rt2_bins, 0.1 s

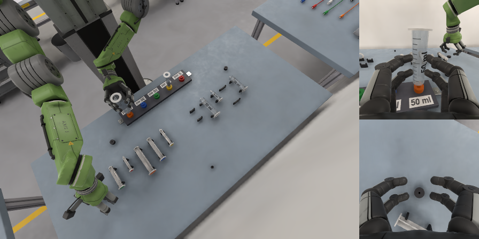R 659 -373 33, 21 -37 -91, -87 -50 0, 42, tips 18 -29 131, 18 29 131, -18 29 131, -18 -29 131. L 409 -97 94, 98 -17 0, -17 -98 0, 24, tips 19 20 145, 18 -20 145, -18 -20 145, -18 19 145. Base. Camera 820 -66 675, -33 18 -93, 61 79 -7

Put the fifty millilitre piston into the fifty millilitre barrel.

0 128 128 123 128 128 128 185 128 131 128 128 125 128 128 125 128 128 131 128 130 128 127 128 128 128 237 128 128 128 128 128 128 128 128 128 128 128 128 128 128 128
